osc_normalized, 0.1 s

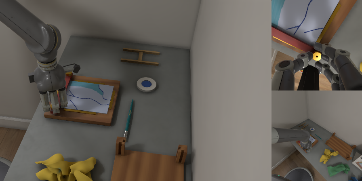R 482 -39 65, 0 0 -100, 3 -100 0, 21, tips 0 -23 176, 30 0 176, 0 22 178, -30 5 177. Base. Camera 474 -864 905, 26 67 -69, 95 -30 6

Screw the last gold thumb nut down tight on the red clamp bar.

[0.001, -0.002, 0.001, 0.000, 0.000, -0.344, 0.91, 0.000, 0.000, 0.000, 0.000, 0.000, 0.000, 0.000, 0.000, 0.000, 0.000, 0.000, 0.000, 0.000, 0.000, 0.000]
